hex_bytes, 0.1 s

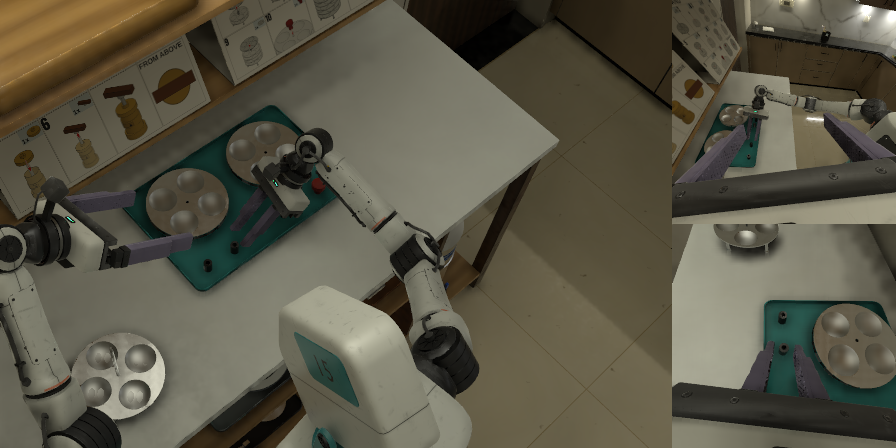R -38 1643 977, -52 79 -33, -54 0 84, 32. L -160 1187 721, 69 50 52, 69 -27 -67, 128. Base. Camera 2466, 8 85 52, 100 -10 0

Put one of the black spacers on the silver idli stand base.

804801826800800800C02800800800800800800000800800800
